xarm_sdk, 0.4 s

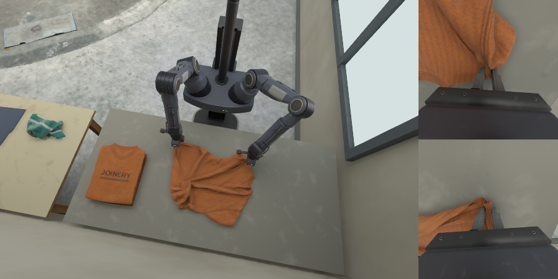R 412 -209 814, 0 0 -100, -100 0 0, 16. L 446 261 815, 0 0 -100, -100 0 0, 16. Base. Camera 865 26 2069, -38 -3 -92, -17 98 4
right.set_servo_cartesian([411.5, -209.4, 814.2, 180.0, 0.0, -90.2])
right.set_gripper_position(127)
left.set_servo_cartesian([445.9, 261.3, 814.6, -180.0, -0.1, -90.0])
left.set_gripper_position(125)
base.move(0.0, 0.0, 0.0)

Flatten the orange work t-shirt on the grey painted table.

right.set_servo_cartesian([409.9, -209.2, 812.3, 179.6, 0.0, -90.2])
right.set_gripper_position(118)
left.set_servo_cartesian([445.3, 261.7, 812.2, -180.0, -0.1, -90.0])
left.set_gripper_position(123)
base.move(0.0, 0.2, 0.0)
